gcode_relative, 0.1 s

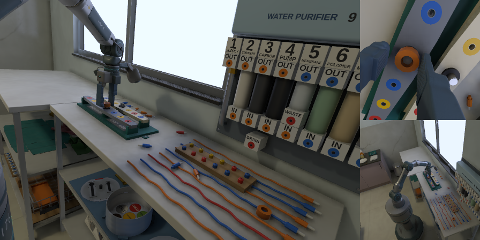R 487 449 912, 0 0 -100, 88 48 0, 45. Base. Camera 292 -493 1197, 50 80 -33, 87 -48 15

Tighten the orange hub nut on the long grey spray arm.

G91 G1 X-2.6 Y2.1 Z0.0 A0.4 B-0.3 C11.0 S45.3
